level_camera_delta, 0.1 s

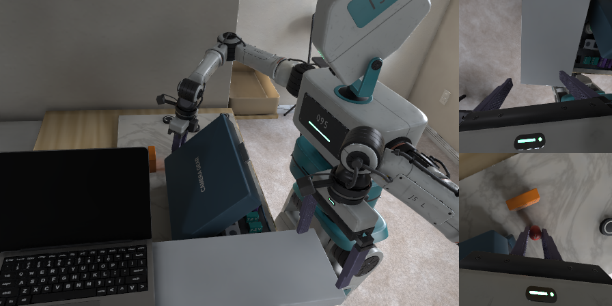R -100 824 1054, -13 99 5, 32 0 95, 33. L 245 602 485, 0 100 0, -41 0 91, 128. Base. Camera 1749, 6 61 79, 100 -10 0

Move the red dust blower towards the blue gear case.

R500505500500500500468 B500500500
